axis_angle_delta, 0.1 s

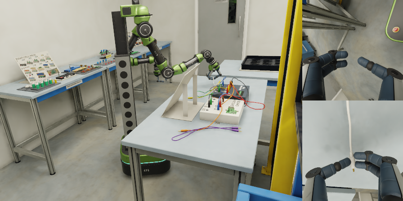R 632 -167 901, 0 12 -99, -98 20 3, 6, tips 0 -12 127, 12 11 130, -12 11 130. L 258 220 806, 55 0 -84, -84 1 -55, 21, tips 0 20 130, 12 -18 131, -12 -18 131. Base. Camera 46 -2091 1505, 2 93 -36, 100 -5 -7

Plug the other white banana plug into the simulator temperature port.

right position: -0.3 -2.6 2.0; rotation: 0.60 -0.17 -0.78 18.6; gripper: 0.0; thumb: 0.0 0.5 -0.3; index: 0.0 -0.4 -0.2; middle: 0.0 -0.5 -0.3
left position: 0.0 0.0 0.0; gripper: 2.1; thumb: 0.0 0.0 0.0; index: 0.0 0.0 0.0; middle: 0.0 0.0 0.0
base: 0.0 0.0 0.0
